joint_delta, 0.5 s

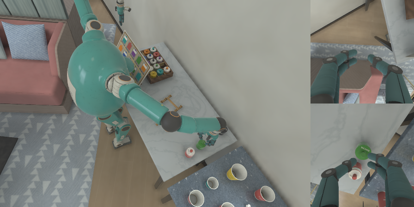R joints 81 95 -97 72 113 -67 50, 407 -622 892, -1 0 -100, 48 -88 0, 25, tips 0 -22 145, 12 21 147, -12 20 146. L joints 88 115 -91 105 -75 75 -111, 329 544 971, -1 0 -100, -45 -89 0, 25, tips 0 22 146, 12 -20 147, -12 -20 147. Torso joints 472. Base. Camera -145 -795 1970, 31 43 -85, 88 -46 9

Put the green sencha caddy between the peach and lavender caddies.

R481484499489504521498500t500499500i500500499m500500500 L500500500500500500500501t500501500i500499500m500500500 B500500500
